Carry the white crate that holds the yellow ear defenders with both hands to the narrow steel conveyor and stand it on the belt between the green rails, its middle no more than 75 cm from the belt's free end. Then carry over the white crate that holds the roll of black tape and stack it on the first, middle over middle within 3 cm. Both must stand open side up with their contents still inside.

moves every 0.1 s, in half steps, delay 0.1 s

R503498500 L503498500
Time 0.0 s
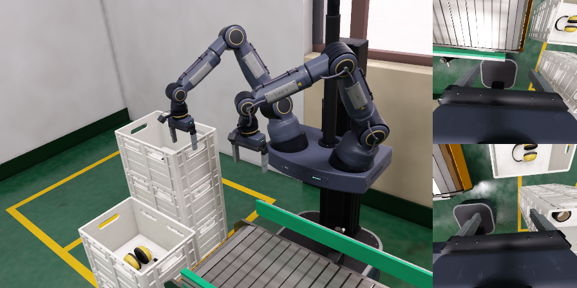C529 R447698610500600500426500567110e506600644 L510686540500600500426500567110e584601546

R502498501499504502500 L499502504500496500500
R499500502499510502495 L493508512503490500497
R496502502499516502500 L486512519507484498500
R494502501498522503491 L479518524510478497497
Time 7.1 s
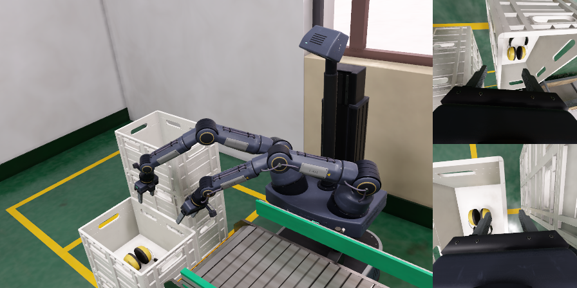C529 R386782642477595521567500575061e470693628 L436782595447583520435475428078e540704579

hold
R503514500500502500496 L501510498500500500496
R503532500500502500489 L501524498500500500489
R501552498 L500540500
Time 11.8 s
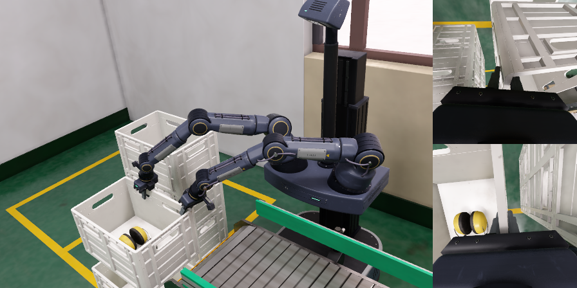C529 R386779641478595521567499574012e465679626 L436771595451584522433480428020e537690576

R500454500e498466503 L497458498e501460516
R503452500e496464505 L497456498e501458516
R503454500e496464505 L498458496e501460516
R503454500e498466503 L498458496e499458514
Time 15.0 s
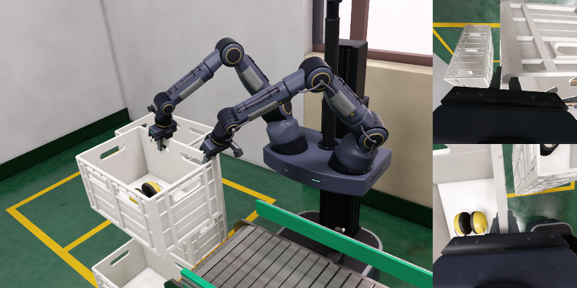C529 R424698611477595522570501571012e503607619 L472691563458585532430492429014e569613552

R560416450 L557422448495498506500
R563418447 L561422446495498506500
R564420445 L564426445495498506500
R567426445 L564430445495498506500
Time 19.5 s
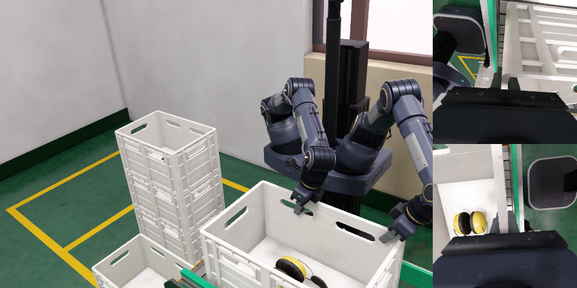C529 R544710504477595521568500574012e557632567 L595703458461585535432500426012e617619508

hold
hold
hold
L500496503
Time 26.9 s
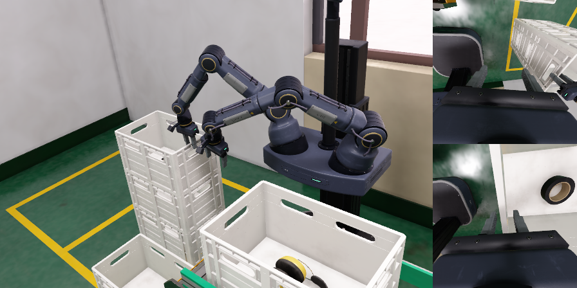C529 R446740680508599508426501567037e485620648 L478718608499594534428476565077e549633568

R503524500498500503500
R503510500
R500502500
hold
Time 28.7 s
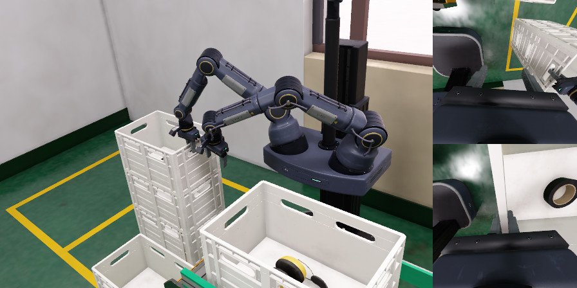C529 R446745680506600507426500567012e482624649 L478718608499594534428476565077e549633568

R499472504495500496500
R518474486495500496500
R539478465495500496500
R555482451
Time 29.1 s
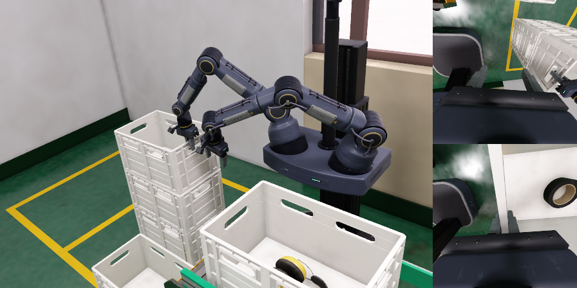C529 R446741680508600505426503567011e483622649 L478718608499594534428476565077e549633568

R565488444
R565492441
R563492443
R562492444
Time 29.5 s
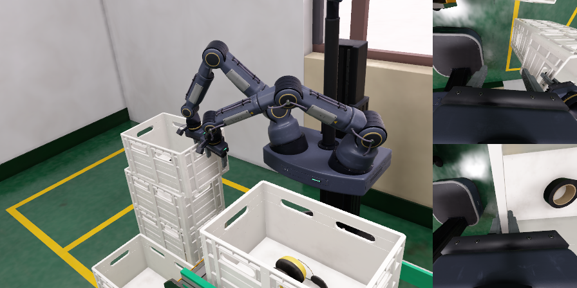C529 R459740668509600504426504567012e490615646 L478718607499594534428476565077e549632568

R564492445
R565492444
R559494449
R545500461500502500500
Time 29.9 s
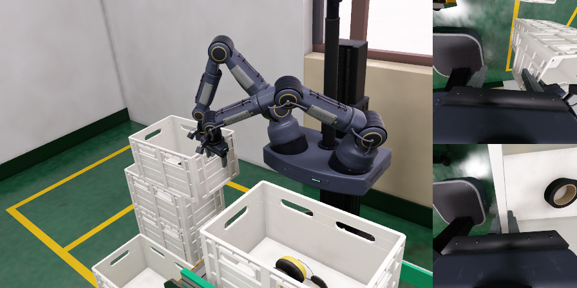C529 R472740657509600504426504567012e496609642 L478718608499594534428476565077e549633568

R528500476
R513498490500500500500
R506498495
R504496498500500500500
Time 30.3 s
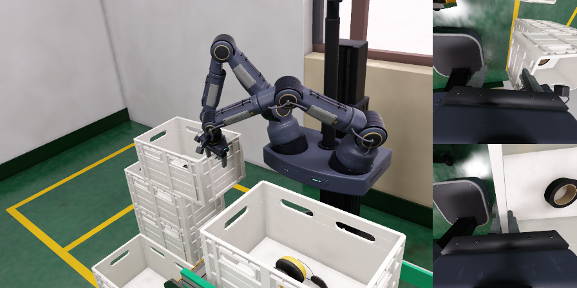C529 R478741651508600505426503567012e497608639 L478718608499594534428476565077e549633568

R503494500
hold
hold
R504500498502500501500
R507508498
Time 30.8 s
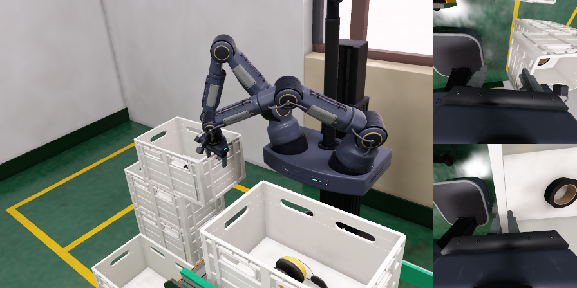C529 R478741651508600505426503567012e497608639 L478718608499594534428476565077e549633568

R508514496503500502500
R507516498
R503512500500500500500
R502510501
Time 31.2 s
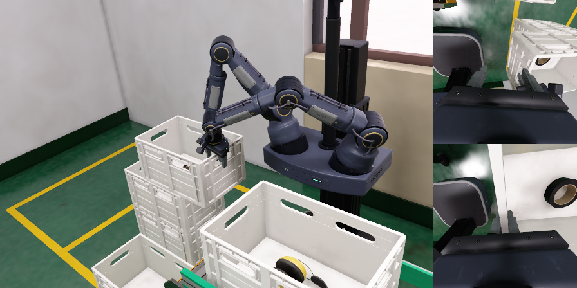C529 R479743649506600507426499567012e496609637 L478718607499594534428476565077e548633568

hold
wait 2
R500512503498500499530
hold
R499508504
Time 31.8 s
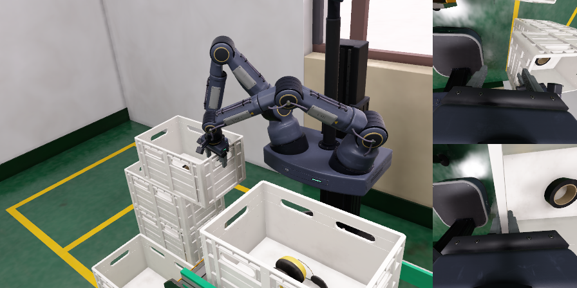C529 R480743649505600508426499567012e495609636 L478718607499594534428476565077e548633568

R499504504
hold
hold
hold
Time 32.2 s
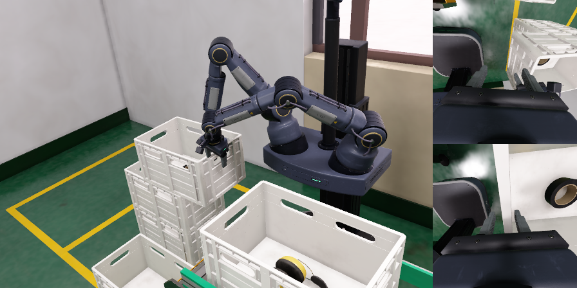C529 R479744650506600507426500567042e495610637 L478718608499594534428476565077e548633568

hold
hold
hold
R501480498
R501458498
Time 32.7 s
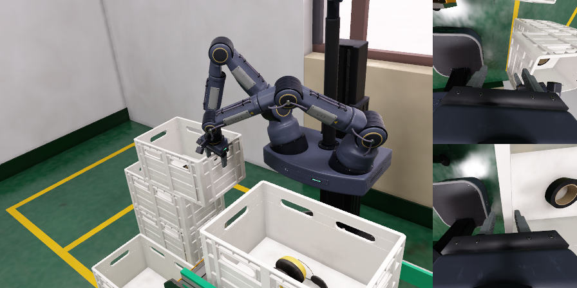C529 R479744650506600507426500567042e495610637 L478718608499594534428476565077e549633568

R503436500
R502422504500502500500e580456520
R503414520499510502500e594458548 L505498506
R505414539498520503503 L508498513
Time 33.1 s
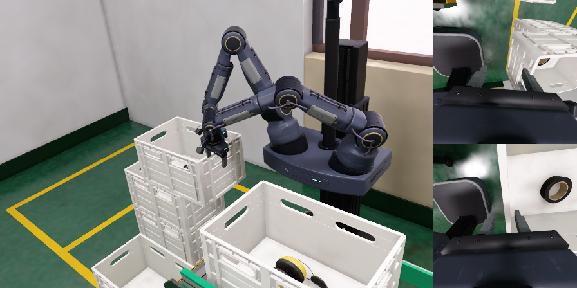C529 R479729650506600506427500568042e508602640 L478718608499594534428476565077e549633568

R508426556498528503500 L510498517499500502500
R509438567498534503504 L511500518
R507450570496536505500e576512585 L510500520499500502500
R503456572496536505505e561510551 L512500521499500502500
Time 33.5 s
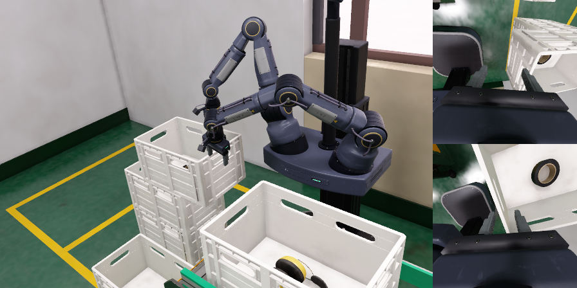C529 R480714663504600502444500583046e530598664 L480718611499594533428476565077e549632570

R497464573499534504500 L512500521499498502500
R489472574498534506500 L510498520
R479480577498536506500 L510498523499500502500
R475486576498534506503 L509500524
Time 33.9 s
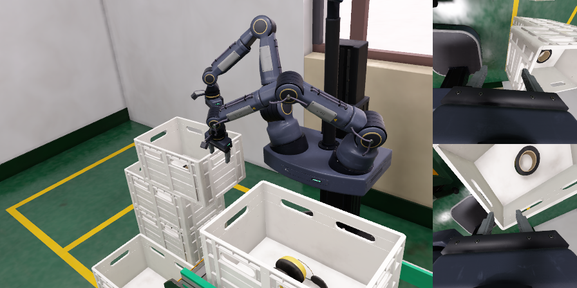C529 R478707680500600499468501595048e540600672 L482718616498595533428476565077e550630573

R469492574500532507500e465502496 L509500524499500502500
R465496576501534506500e470514523 L511498526
R459502577501534506500e480528553 L510496527499500504500
R454508581501534508503 L508498529
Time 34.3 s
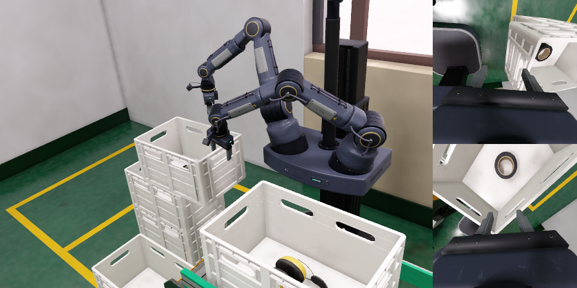C529 R471706696496600499493501600051e534601673 L484718622497595532428476565077e551629576

R453512582502534507500 L508498529499500502500
R450514583502536507500 L507500530
R450516580502534507500 L505500534499498502500
R449518581502534507503 L502502537
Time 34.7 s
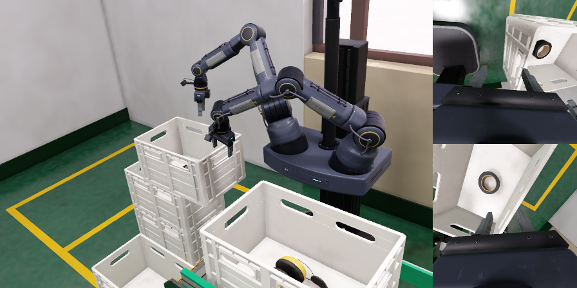C529 R459709714491600501519501598054e530611687 L485719629495595531428475565077e552629580

R447520583502536507500 L500504543499500502500
R446524582504536508500 L497504548
R445526579504534508500 L493506552499500502500
R444530578505534506500 L491508558
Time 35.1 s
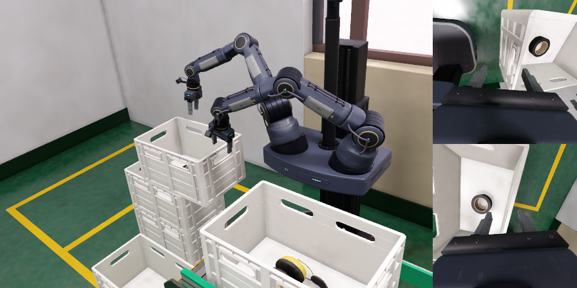C529 R447714732487599506544501590057e522624698 L484719639494595530428475565077e552631587

R447530570505532506500e456578535 L489508557499500502500
R453528562505528506503e463580532 L489508552
R467522550504522505500e469566522 L490506540
R479512532503516502500 L495504526
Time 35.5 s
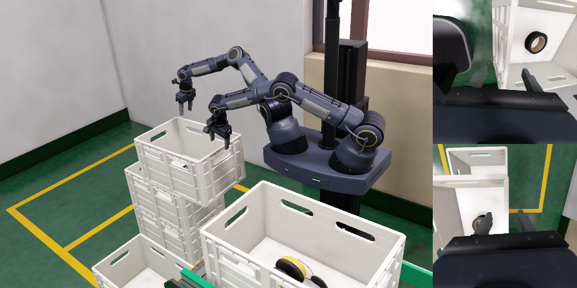C529 R436721747486598511563500577057e513640705 L481722651494596529428476565077e550639596

R490504517 L499500514500500503500
R498500506502502501500
R502498501
hold
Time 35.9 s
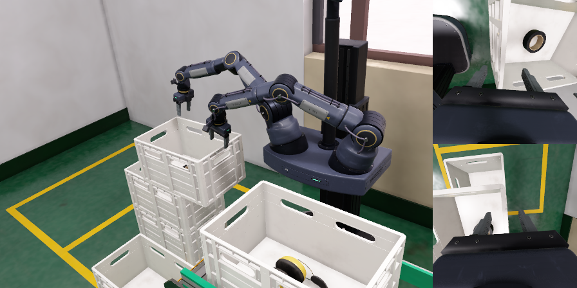C529 R434722750486598513567500574060e509645706 L481722654493595529429475565077e550642599

hold
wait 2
R501512498498500499497 L500510500500498500497
R501532498497500498490 L500524500499498502491
R501552498495500496500 L498538499
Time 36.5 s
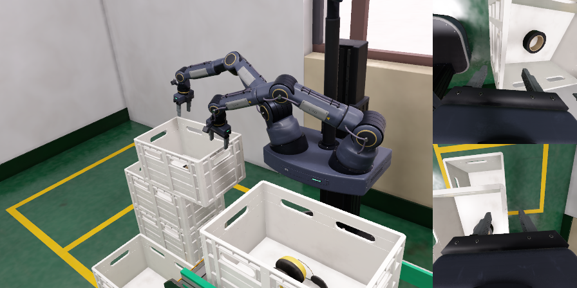C529 R433725750486598512567500574060e509646706 L480724654492595529428475565077e550642599

R502564497496500495482e485558514 L500548497497500500483
R502574497495500494500 L500556497496498502500
R500576497495500494490 L500556500498498503496
R501566498496500495500 L500550500498498503500
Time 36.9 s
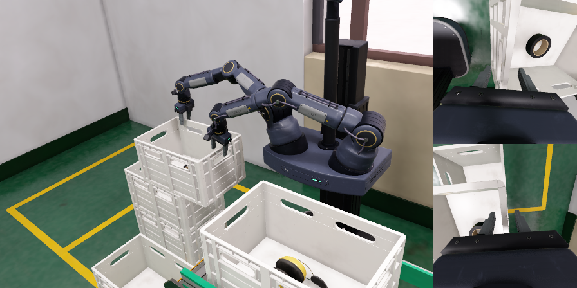C529 R433740750490599508567500574037e506657709 L480735654491596526428475565056e548647601

R502550497496500495491 L500538500499500502491
R502530497 L501520498499500502500
R501514498 L501510498
hold
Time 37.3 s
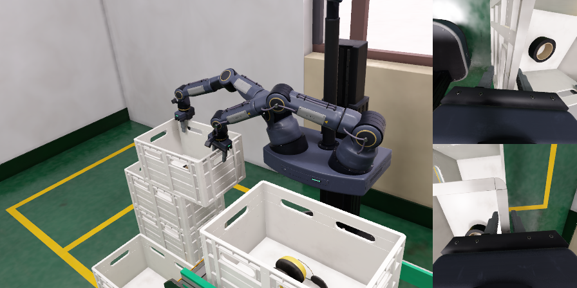C529 R433750750494600506567500574028e502667708 L479742653490596525428475565047e547652603

hold
R501498498500500500472 L501498498500500500460
L501498498500500500460
L501500498500500500467
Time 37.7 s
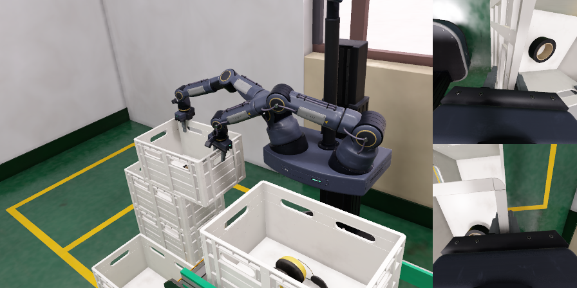C529 R433750750494600506567500574012e502667708 L479742654489596525428475565026e547653603

hold
R502498504500502500500
hold
hold
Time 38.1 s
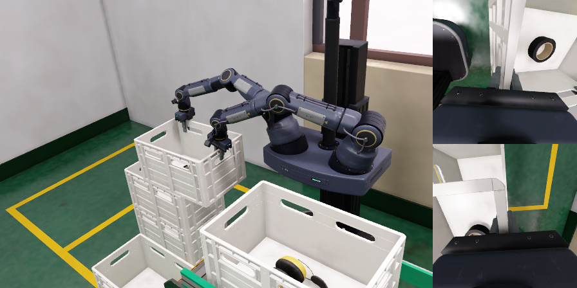C529 R433750749493600506567500575012e502667709 L479742654491597524428477565017e547654604

R501496506 L504498495
R501484506e492496497 L504488495e500478497
R502466504e492478497 L504470495e501460496
R501444506e491466496 L500448493e500446493
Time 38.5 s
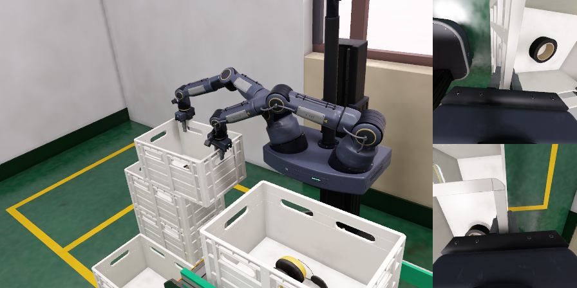C529 R434749749494600506566499575012e503666709 L480742654492597524427478565017e547653604

R498432503e495460496 L498434493e505436494
R499436504e496462499 L498436493e504438495
R501448506e494472498 L498448496e504446495
R500450507e494472498 L498452496e501448496
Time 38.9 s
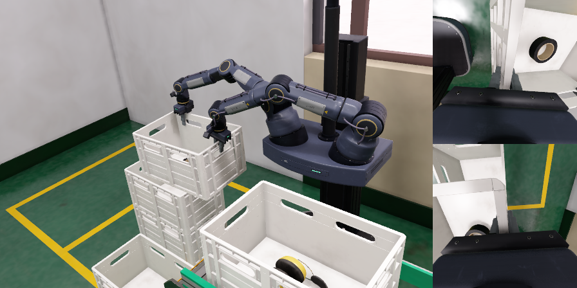C529 R434738749494600507566499575012e502655709 L480731654493597524427479565017e547643604

R498448506e494470498 L496448495e501446496
R499446504e494468498 L498446493e502444497
R499454504e492474497 L498456493e501450496
R501472506e492488497 L498472496e501464496
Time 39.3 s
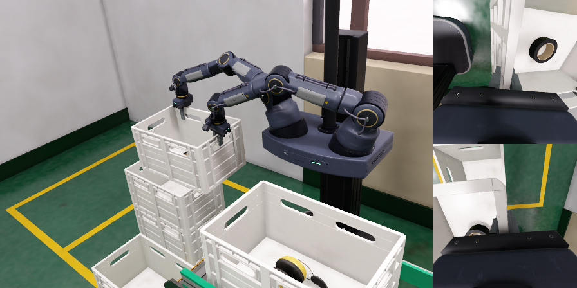C529 R433729749494600507566499575012e502646709 L480722654493597524427479565017e547634604

hold
hold
hold
hold
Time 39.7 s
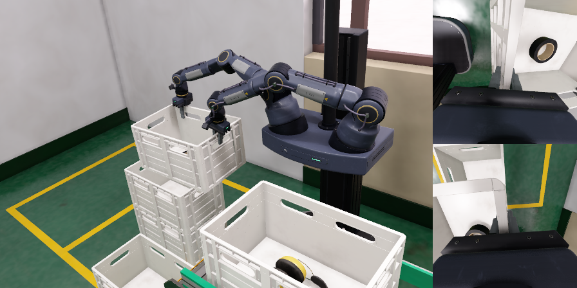C529 R434728749495600507566499575012e502644709 L480721654493597524427479565017e547632604

R500484503 L499484492
R500476490 L498476479501502508500
R502464474 L499466462498500509500
R505450454 L502452441494500511500
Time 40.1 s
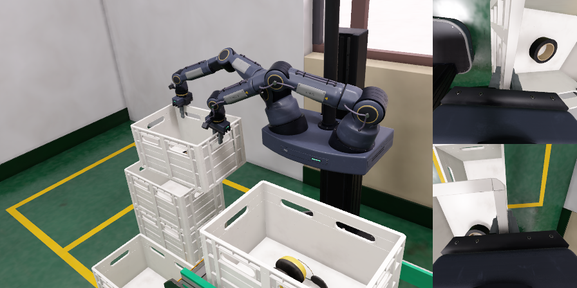C529 R434727747495600507566498575012e503642709 L480719652493597523427479565017e547630603

R506440439 L503442427492500511500
R505432426 L504434415492500511500
R506430419 L504430408489500512500
R507426415 L505428404488500513500
